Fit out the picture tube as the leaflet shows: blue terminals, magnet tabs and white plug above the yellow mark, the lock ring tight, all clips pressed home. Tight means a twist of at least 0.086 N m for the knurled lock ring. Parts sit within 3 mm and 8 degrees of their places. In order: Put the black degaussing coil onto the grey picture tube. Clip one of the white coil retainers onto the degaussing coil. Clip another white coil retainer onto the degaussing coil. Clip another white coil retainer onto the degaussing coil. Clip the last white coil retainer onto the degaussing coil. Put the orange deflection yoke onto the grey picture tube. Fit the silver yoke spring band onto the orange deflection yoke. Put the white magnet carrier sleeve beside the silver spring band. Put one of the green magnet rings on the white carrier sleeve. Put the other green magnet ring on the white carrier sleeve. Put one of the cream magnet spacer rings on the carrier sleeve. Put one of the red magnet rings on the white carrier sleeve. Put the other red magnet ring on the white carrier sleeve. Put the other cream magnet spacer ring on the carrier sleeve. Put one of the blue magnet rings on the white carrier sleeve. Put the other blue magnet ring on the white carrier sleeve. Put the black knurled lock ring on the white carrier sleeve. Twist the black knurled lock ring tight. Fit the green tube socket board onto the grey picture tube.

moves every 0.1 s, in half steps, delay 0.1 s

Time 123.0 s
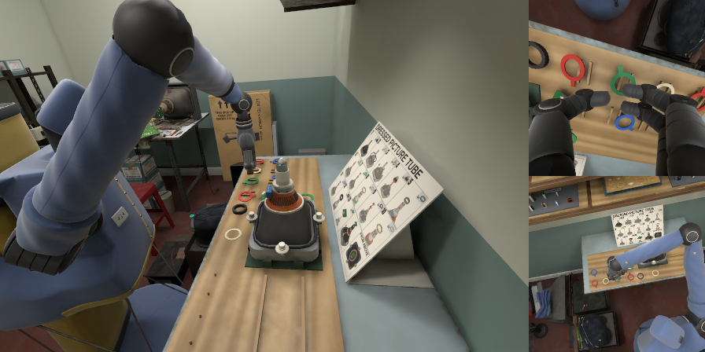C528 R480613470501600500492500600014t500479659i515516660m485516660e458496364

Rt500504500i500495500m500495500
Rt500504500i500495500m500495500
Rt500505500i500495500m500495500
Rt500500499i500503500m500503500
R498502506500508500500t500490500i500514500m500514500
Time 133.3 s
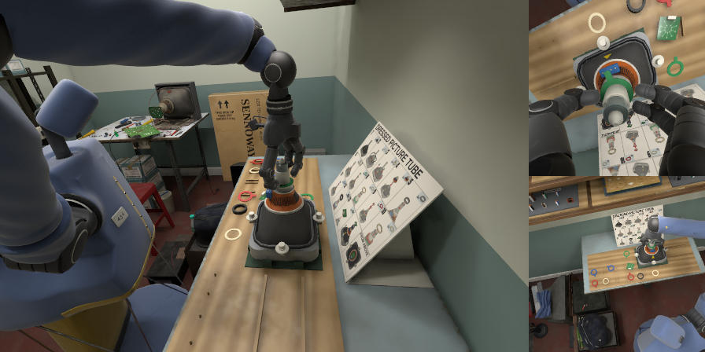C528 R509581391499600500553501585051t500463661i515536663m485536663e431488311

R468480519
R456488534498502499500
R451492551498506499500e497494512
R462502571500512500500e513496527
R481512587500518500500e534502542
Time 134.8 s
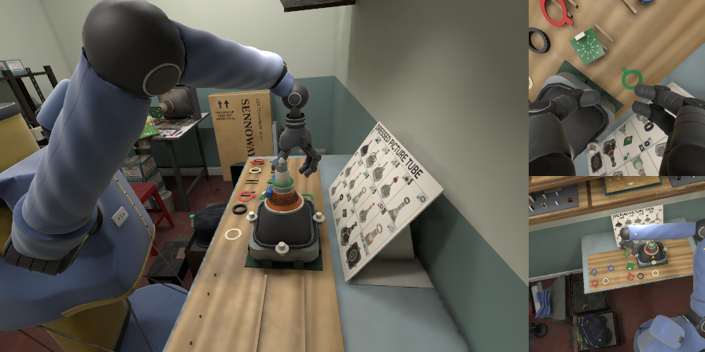C528 R523606434499600499587501549050t500463660i515535662m485535662e461501344

R528562516501510498500e538540513
R512546507501506498500e528532501
R504526502e516520493
R499510502e509512495
Re505506498
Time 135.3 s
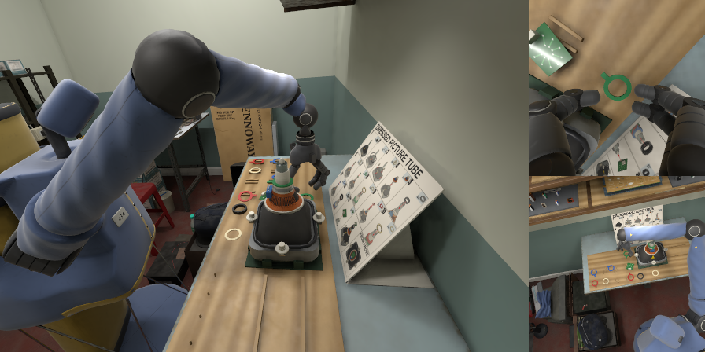C528 R530621438500600499591500541050t500463660i515535662m485535662e469509348

hold
hold
hold
R498510499
R497522501
R497530501
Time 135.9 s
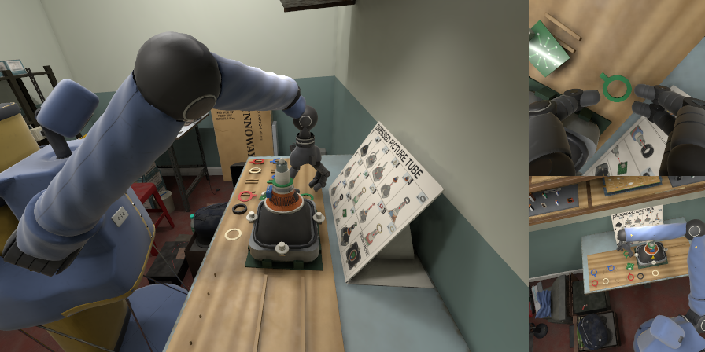C528 R530623438500600500591500541050t500463660i515535662m485535662e469510348

R497528501
R497522501
R497514501e507510499
Re503504499
R497500501
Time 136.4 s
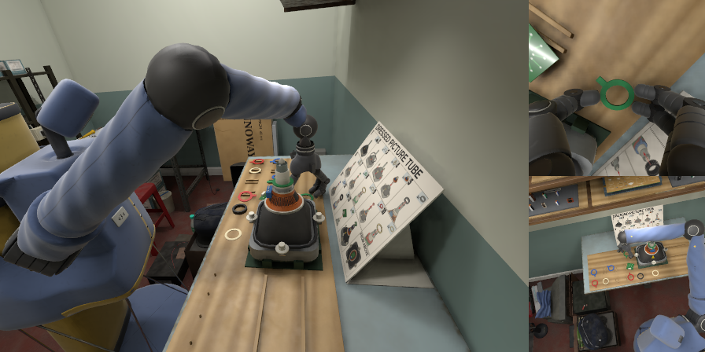C528 R530629438500600500591500541050t500463660i515535661m485535661e472513347

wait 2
Rt500505499i500495499m500495499
R497502501
Rt500504499
Rt500498500i500499499m500499499
Rt500500499i500497499m500497499
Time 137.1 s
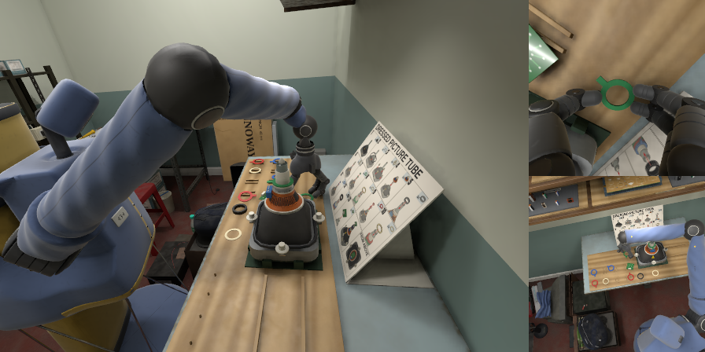C528 R530629438501600500591500541044t500466659i515533661m485533661e472513347

Rt500503499i500495498m500495498
Rt500505498i500495498m500495498
Rt500505499
R497496501
R497482501
R497464501i500495499
R496444498e481476499
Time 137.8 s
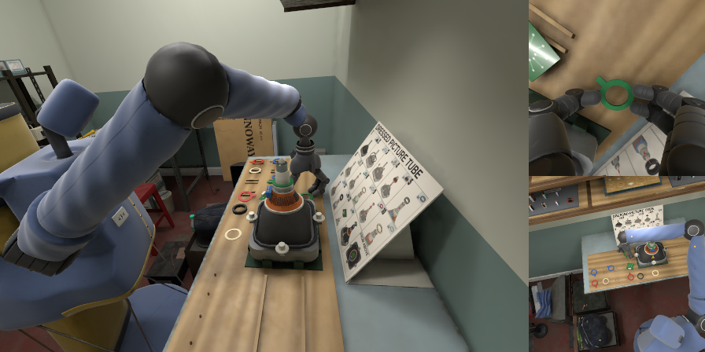C528 R530627438500600500591500541044t500465660i515532660m485532660e472513347

R493430495501498498500e473468497
R486416488500496496500t500506497e461458488
R478404476499494493500e452452480
R469396466497492492500e444446468
R464394457498492490500e437446459
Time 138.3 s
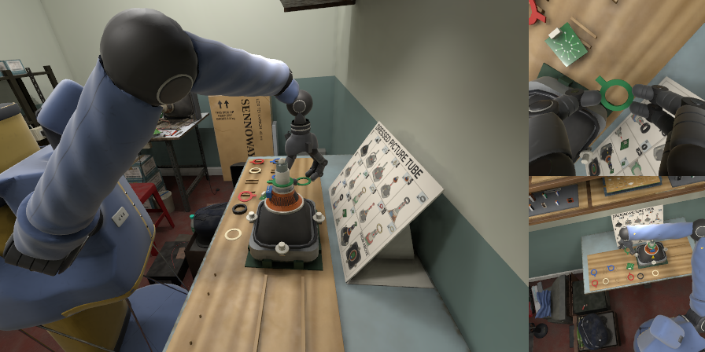C528 R527607434504600500590496544044t500465660i515532660m485532660e462503344

R458396450498492490500e431448452
R453400446498490490500e427452451
R450402443496490490500e425456450
R449406440495490491500e424460449
R450410438495492491500e424466447
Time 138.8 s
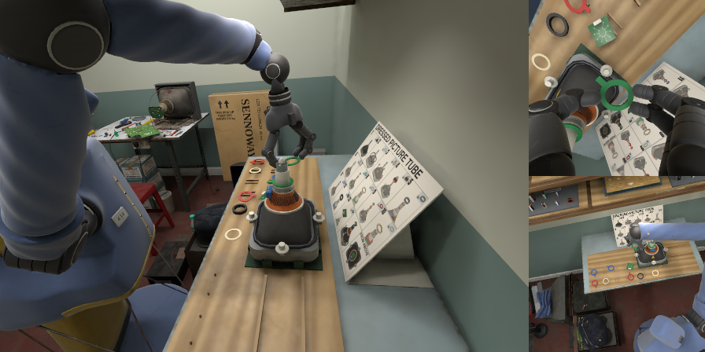C528 R516581419514599499585488552044t500465659i515532660m485532660e443489330

R455416436497492492500e426472448
R464430429496494494500e435480447
R476448423495496496500e447490446
R490472424496498498500e465502449
R502492432e482510456
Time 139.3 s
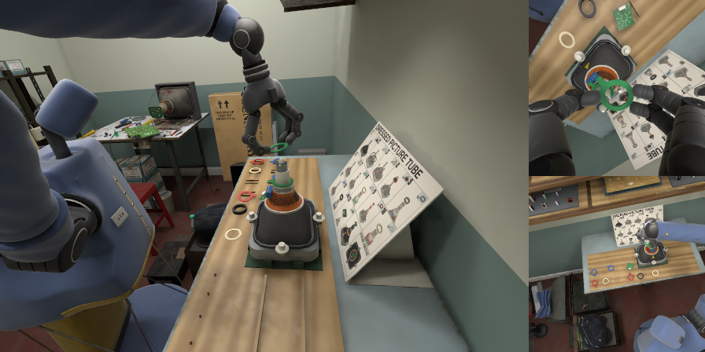C528 R507563400521598498580484557044t500465659i515532660m485532660e424482315

R507508451501500509500e502514475
R505518472501500518500
R505528489501500524500
R503532499500500526500e529502529
R502528501501500520500e514494529
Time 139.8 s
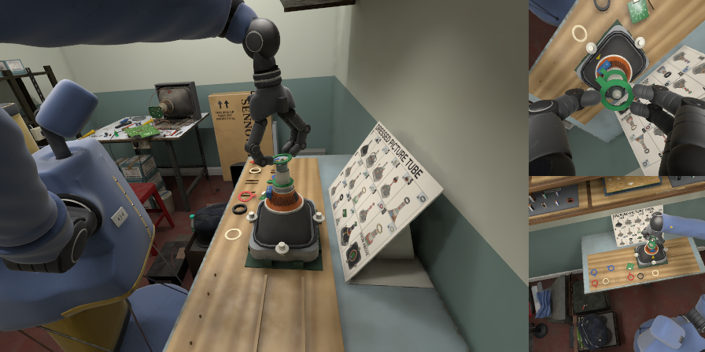C528 R508568391508600500582494558044t500465659i515532660m485532660e425485310

R497518501500500511500e503494519
R496508500e502498505
R497502501e504502500
Re505502498
hold
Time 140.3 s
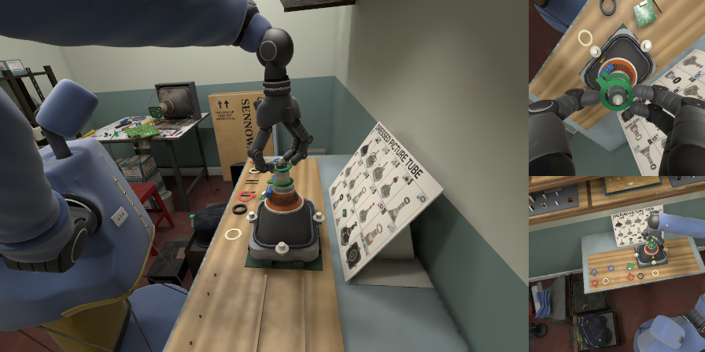C528 R508572390500600500582500558044t500465659i515532660m485532660e426484314

hold
hold
Rm500496500
hold
hold
R499504502501498503500
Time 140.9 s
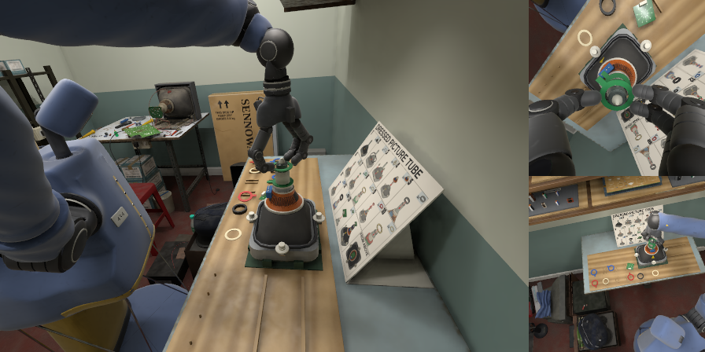C528 R508572391500600500582500558044t500465659i515532660m485532661e426484314

R502512501502496505500
R502516501
R499516502
R495522502
R497534501
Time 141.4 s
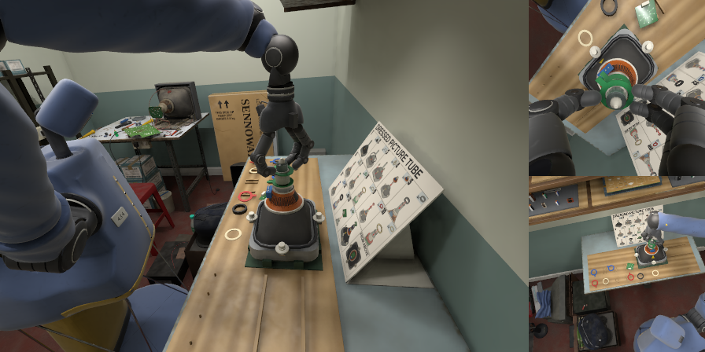C528 R509575390498600501581501559043t500465659i515531660m485532661e428485313

R497532501t500506496i500496498m500495498e512516486
R497522501
R497508501
hold
hold
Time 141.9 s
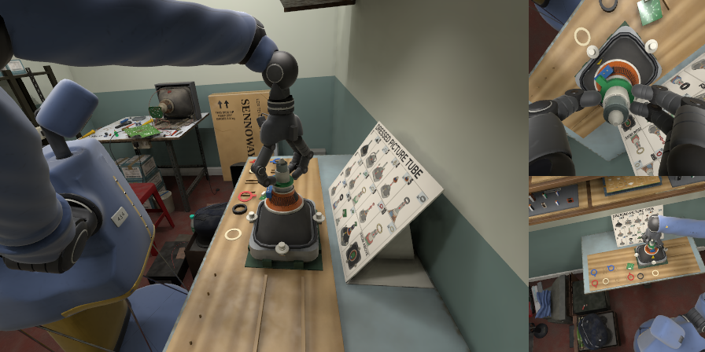C528 R509582391498600501581501559043t500465658i515531660m485531660e431488311

R499496502t500504499i500496500
Rt500501500i500499500m500499500
R499496502t500499501i500501500m500501500
Rt500498503i500503500m500503500
Rt500497505i500504500m500504500
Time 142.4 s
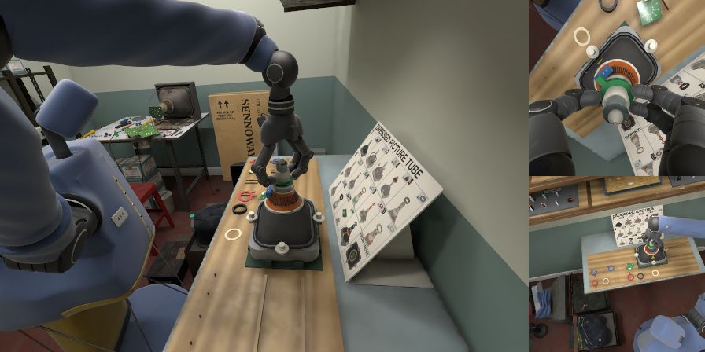C528 R509582391498600501581501559044t500464659i515531660m485531660e431488311

Rt500500501i500505503m500506503
Rt500500499m500504503
R497494503t500501498i500501501m500501501
R497484503m500499499
R496472505
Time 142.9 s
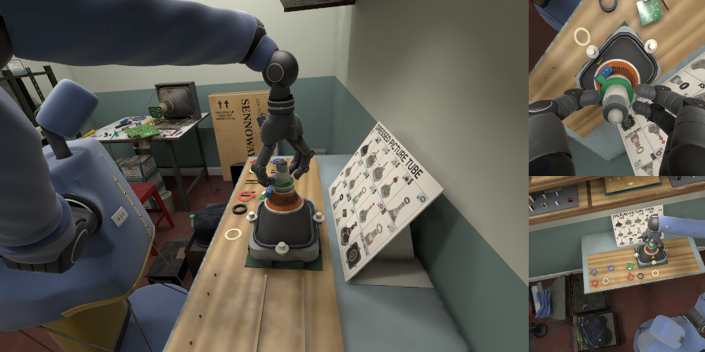C528 R509581391498600501581501559050t500463660i515536662m485536663e431488311

R487474516
R474482531
R459492542500498500500e495494507
R442498545500496500500e491494501
R423512535500488500500e488502478
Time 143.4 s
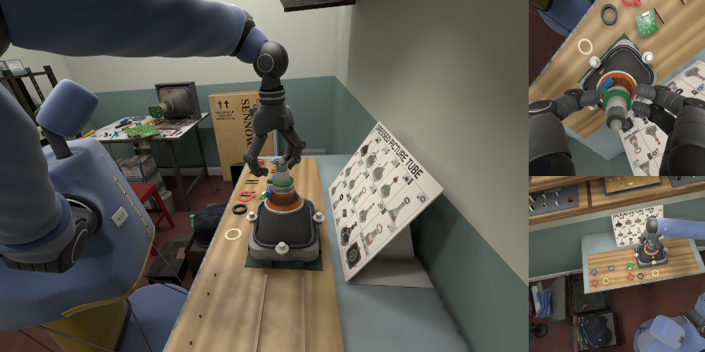C528 R503577397498600501580501560049t500464660i515535662m485535662e429486313

R409528517501482498500e486514455
R405550500501476498500e489524442
R409568491500472500500e497532438
R421584487502472501500
R434594481502474501500e540566434
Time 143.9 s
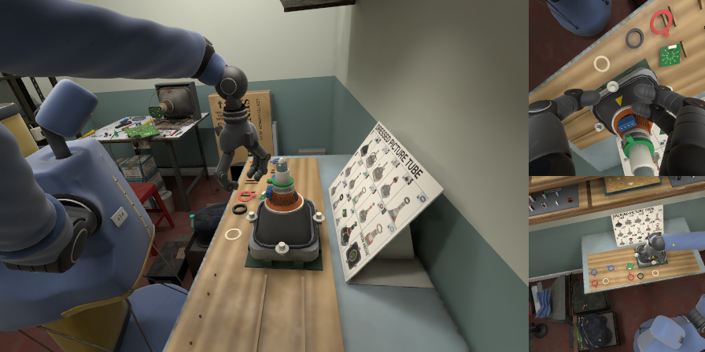C528 R480589399500600500567500574049t500464660i515535662m485535662e425489304

R447596481500476500500e549568444
R460594481500480500500e540556460
R470586490500484500500e532542474
R479576493500490500500e529536482
R488556497e524528488
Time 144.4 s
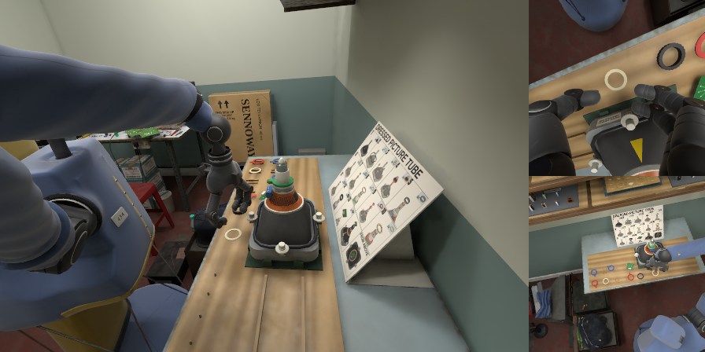C528 R469614395501600500552500585049t500464660i515535662m485535662e434502293

R494536498e516520492
R497514501
hold
R497498501
hold
hold
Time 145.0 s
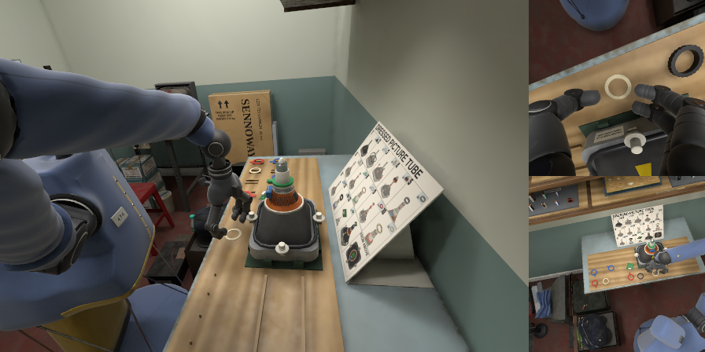C528 R468621395501600500552500586049t500464660i515535662m485535662e438505293

hold
R497508503500498500500
R494520504
R496530505
R497530503
R497522501
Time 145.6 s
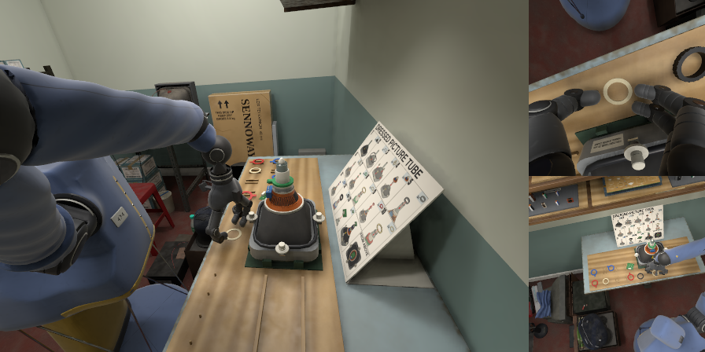C528 R468626395500600500551500586049t500464660i515535662m485535662e441507293

R497514501
R497506501
hold
Rm500501500
R497502501499500502500
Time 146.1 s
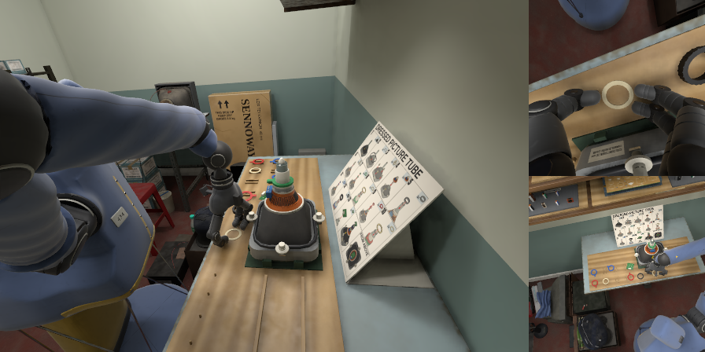C528 R468629395501600500551499586049t500464660i515535661m485535661e443509293

hold
Ri500501501m500501501
Rt500504499i500496499m500496499
Rt500505499i500495499m500495499
hold
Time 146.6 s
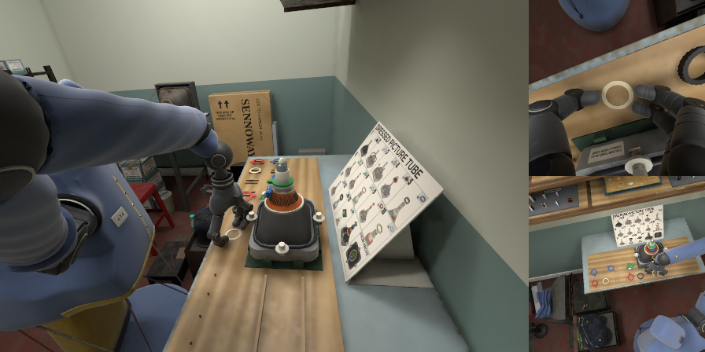C528 R468629395500600500551500586046t500465659i515534661m485534660e443509293

Rt500504500i500495500m500495500
Rt500506500i500495500m500495500
Rt500502499i500499500m500499500
Rt500504498i500498499m500498499
Rt500506497i500496498m500496498
Ri500495498m500495498
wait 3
R497482501e487492495
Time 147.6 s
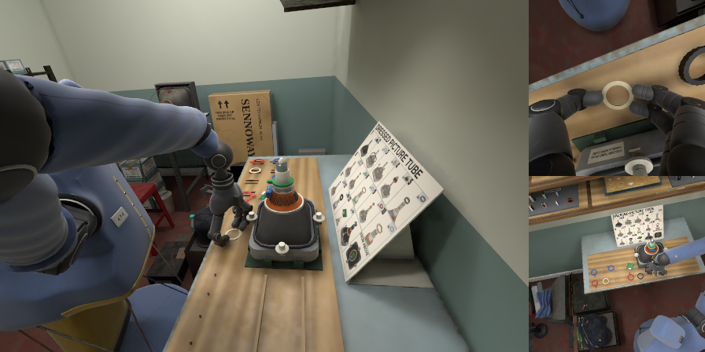C528 R468629395500600500551500586041t500468659i515531660m485531660e443509293

R497464501e477484493
R499442502501500498500e470480490
R504430502500500496500e467478491
R511414500499498493500e459470494
R520402499498498490500e451464499
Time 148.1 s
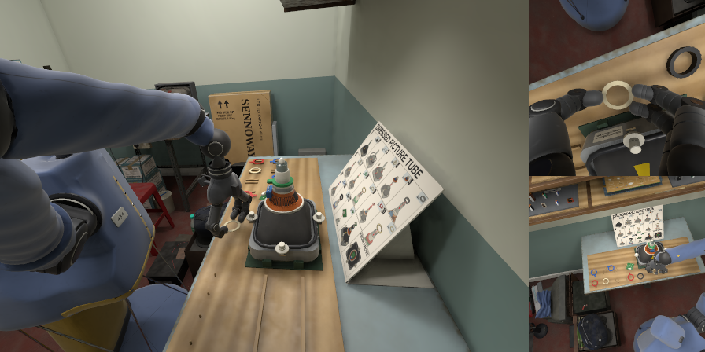C528 R469619395501600501551499586040t500468659i515531660m485531660e437504292

R527390498497496486500e445458503
R531384498497496481500e443458507
R533382498495496481500e443456511
R535384499495496481500e446458517
R538388498495496481500e449462518
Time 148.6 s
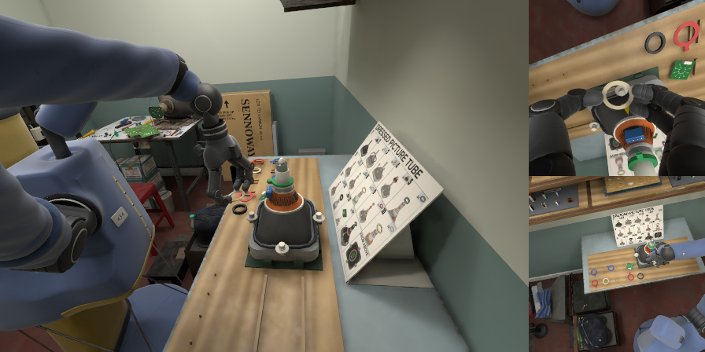C528 R476591394514599499548494588040t500468659i515531660m485531660e422493293

R542394498495496481500e457466519
R554408496496498483500e472472521
R564426496497498486500e486478523
R573454496498498490500e505490524
R578476493e521500522
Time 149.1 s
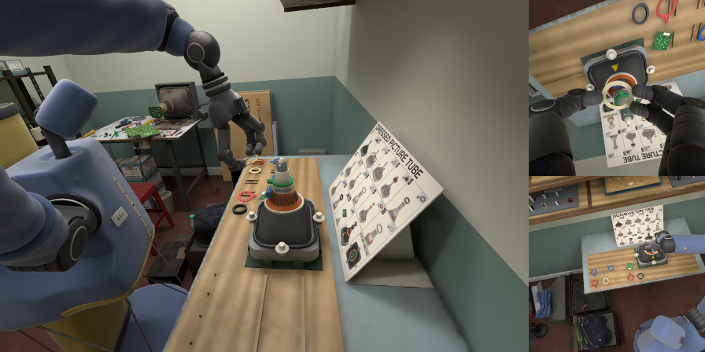C528 R490565393528596498544489589040t500468659i515531660m485531660e413485299

R572494493e531504519
R560502497499500502500e534506518
R539512499500500515500e541508521
R524522499504500528500e544510529
R513530501503500534500e536500539
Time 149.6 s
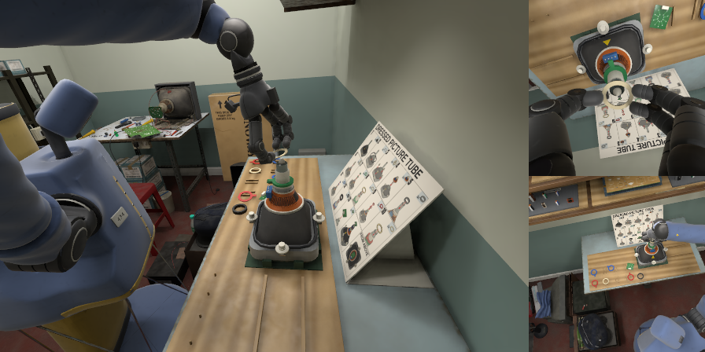C528 R507564391524597497544492590040t500468659i515531660m485531660e420485305

R506532500503502534500e527492546
R501524503503502523500e521496533
R499516502502500512500
R496508500500500504500
R497500501
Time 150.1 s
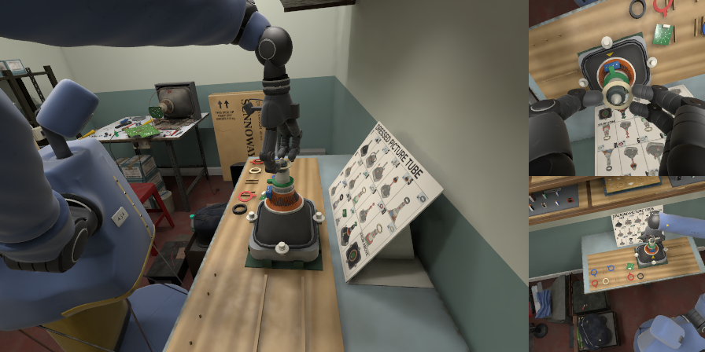C528 R509571391501600500545499589040t500468659i515531660m485531660e426484313

hold
hold
R497498501
hold
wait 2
R497504501
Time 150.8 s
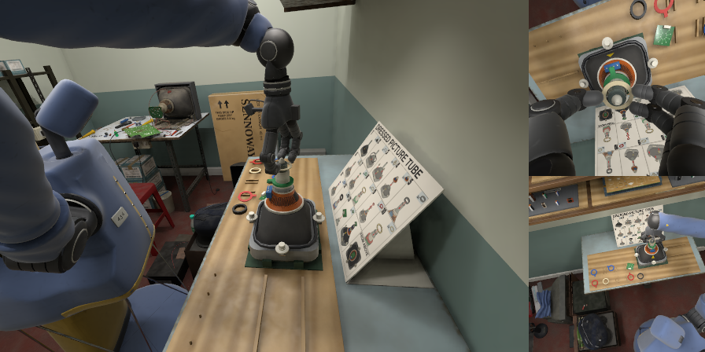C528 R509572391500600500546500589040t500468659i515531660m485531660e427485314

R498510499499498502500
R498514499
R497516501
R497522501
R497528501
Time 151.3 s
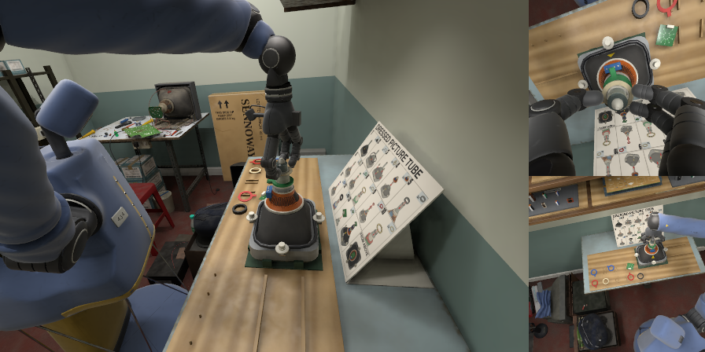C528 R509575390499600500545501589040t500468659i515531660m485531660e428486313

R497528501
R497520501
R497508501
hold
hold
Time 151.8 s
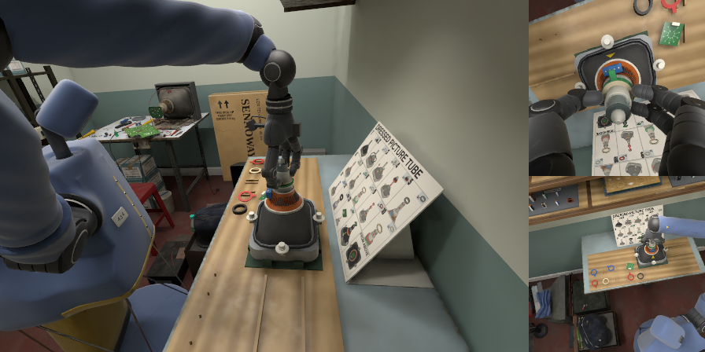C528 R509581390499600500545501589040t500468659i515531660m485531660e431489310

hold
Rt500505498i500497499m500496499
R498494504t500502500i500499500m500499500
Rt500499500i500501500m500501500
Rt500497500i500502500m500502500
R497498501t500496500i500504501m500504501
Rt500496501
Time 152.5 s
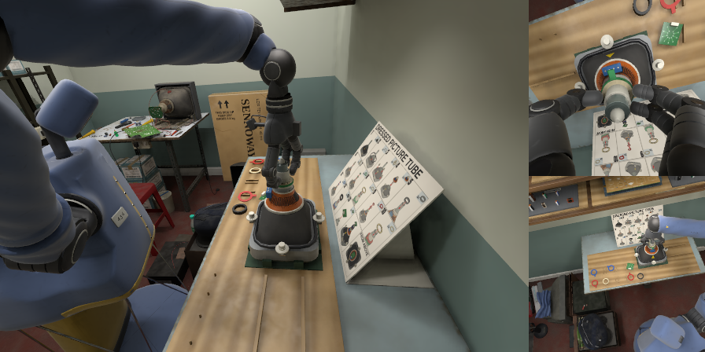C528 R509581390499600500545500589043t500466659i515532660m485532660e431489310

hold
R497494501
R497484503e494494504
R491474505e489488506
R478476511e488490502
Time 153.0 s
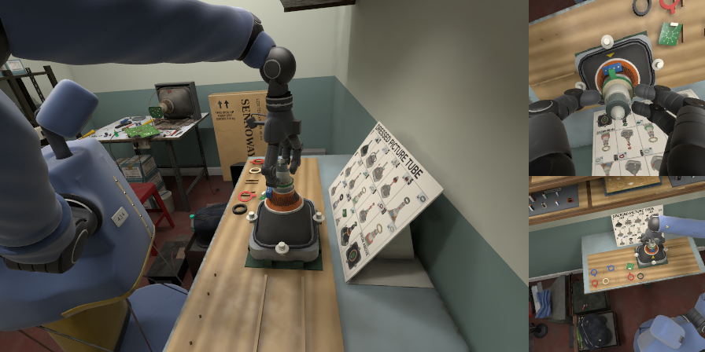C528 R509579390499600500545500589049t500463660i515535661m485535661e430488311

R465484518e488496497
R452490532e492498499
R447494550500498500500e498496506
R457504573500494500500e513496525
R470516594500490500500e531498545
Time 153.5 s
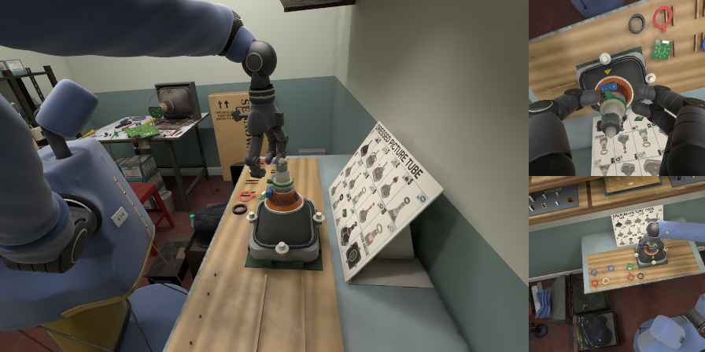C528 R498576399500600500544500590049t500463660i515535661m485535661e427486312

R482526607501488503500e543502559
R486528613502486501500e546504567
R488530614502486501500e547506569
R485528615502486501500e546508573
R485528615503486499500e544510577
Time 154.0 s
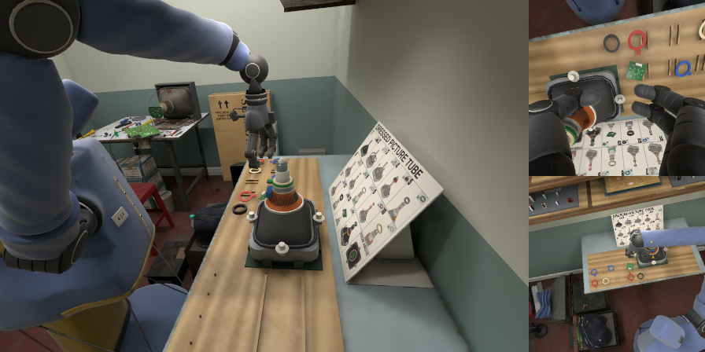C528 R494583427499600499533501594049t500463660i515535661m485535661e436485329

R487528616503486499500e541512580
R487530616503486499500e539512583
R487530616502484501500e537514589
R487528616503484499500e532516589
R487528616503486499500e529518592
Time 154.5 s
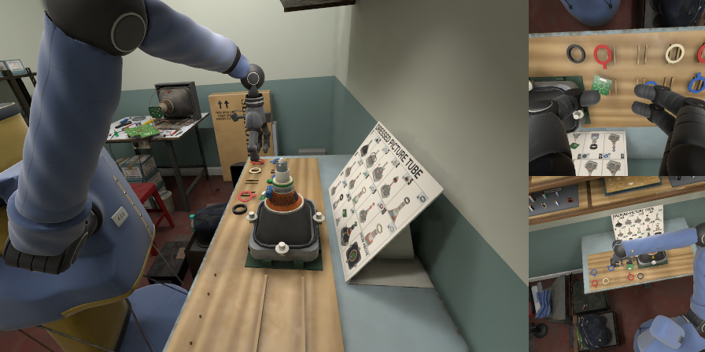C528 R491592457499600499520501598049t500463660i515535661m485535661e445486353

R487528616503486499500e526520595
R487530616503486499500e522522598
R487530616503486499500e517524600
R487530616503486499500e512526602
R488530614503486499500e508528601
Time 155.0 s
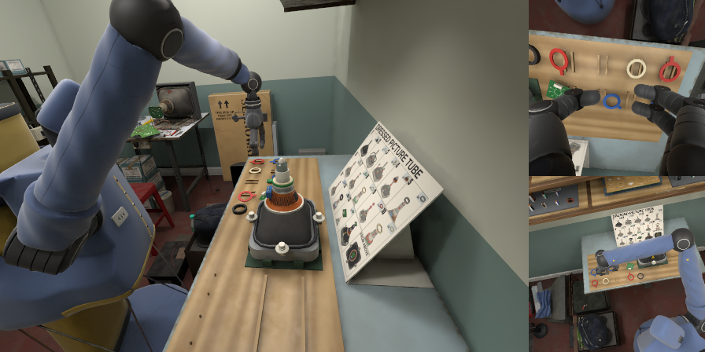C528 R488600487500600499508501600049t500463660i515535661m485535661e450490380

R487532609503486499500e506530600
R490536604503488499500e506534596
R491540596503488499500e505536588
R492548577503490499500
R493552558503492499500
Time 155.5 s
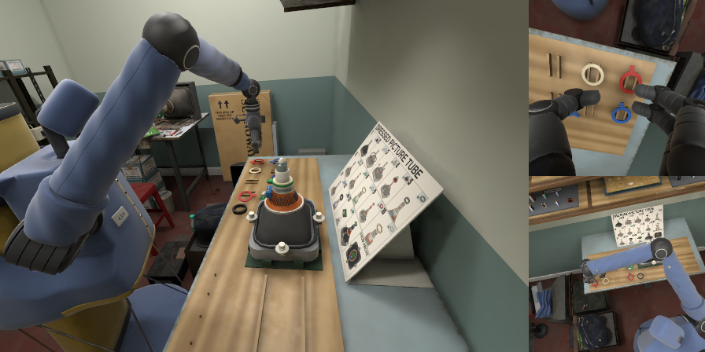C528 R485610514499600499496501600049t500463660i515535661m485535661e450497406

R498544532
R497532512
R499514502
hold
hold
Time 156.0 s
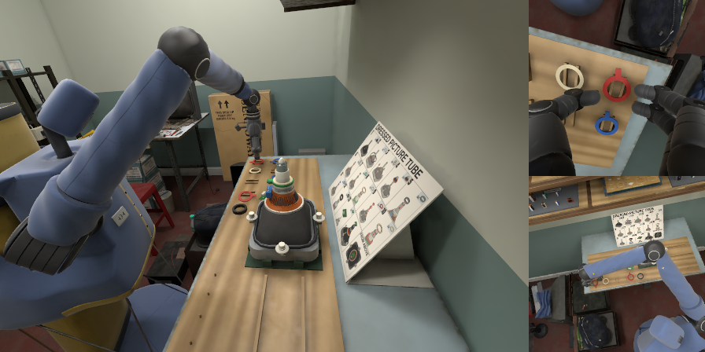C528 R485619520500600500494500600049t500463660i515535661m485535661e453504414

hold
hold
R500510500498502499500
R501522498
R500530500500502500500
R500528500
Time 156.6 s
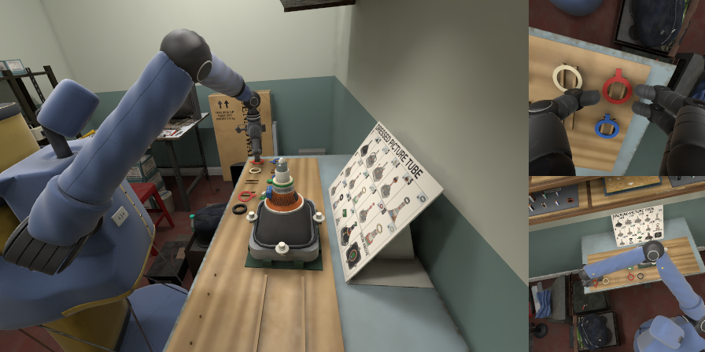C528 R485622520500600500495500600049t500463660i515535661m485535661e454505414

R500522500e508512506
R498514499
R498506499
hold
hold
